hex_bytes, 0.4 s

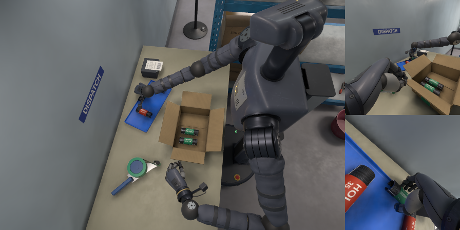R -269 1133 680, 16 94 30, -89 1 46, 50, tips 15 14 124, 21 79 126, 4 79 125, -12 80 122, -27 82 110. L -32 952 175, 12 74 66, 76 35 -54, 0, tips 15 -41 124, 21 -51 126, 4 -49 124, -12 -51 122, -28 -53 110. Base. Camera 1164, -6 91 42, 100 7 0

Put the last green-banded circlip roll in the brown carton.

80A7FF81C8008008008B47FE8487FE8017C78008007BE8008007BE8008047E3801800800800800800800FFF800800800800800800800800800800800800800800800800800800
